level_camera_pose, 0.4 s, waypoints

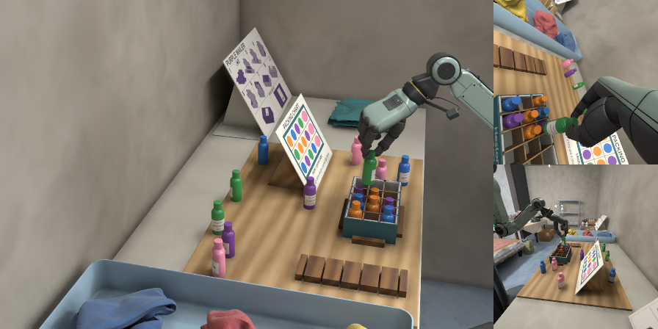R 312 699 1412, -20 95 25, -91 -8 -42, 6, tips 19 37 149, 21 70 150, 8 54 76, -14 51 68. Base. Camera 908, 0 46 89, 100 0 0
R578675603480595525409492458006t500500500i500500500m500500500r500500500 B500500500

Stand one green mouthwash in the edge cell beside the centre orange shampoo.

R591679598479595524412493453000t501513496i502488496
